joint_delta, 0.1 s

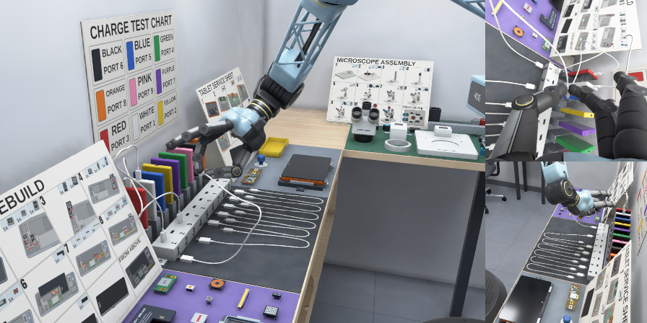R joints -32 64 -48 115 -51 -77 71, 795 85 175, 59 55 -58, 71 -2 70, 0, tips 0 -10 173, 30 95 177, 0 13 176, -30 94 176. Torso joints 596. Base. Camera 640 1054 574, 7 -93 -36, -100 -8 1

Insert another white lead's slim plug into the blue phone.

R509478531518549522561500t500518491i500500500m500467481r500501499 B500500500
